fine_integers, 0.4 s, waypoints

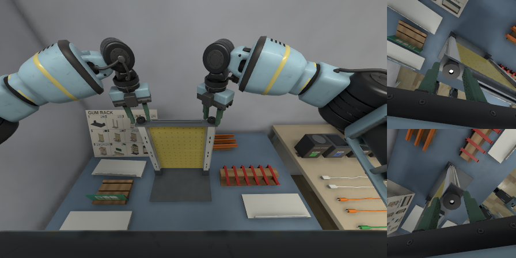R 494 -68 406, 0 0 -100, -69 -73 0, 43. L 494 195 409, 0 0 -100, 28 -96 0, 43. Base. Head 0 43. Camera 121 0 708, 73 0 -69, 0 -100 0
49396,-6807,40648,29152,-11598,-7,4313,49375,19513,40938,-31099,-4376,22,4310,0,0,0,-10,7582

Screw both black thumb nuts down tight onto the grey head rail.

49353,-6786,40842,31373,1257,25,4313,49440,19561,41030,-26380,-17034,1,4310,0,-6,-1,-12,7586
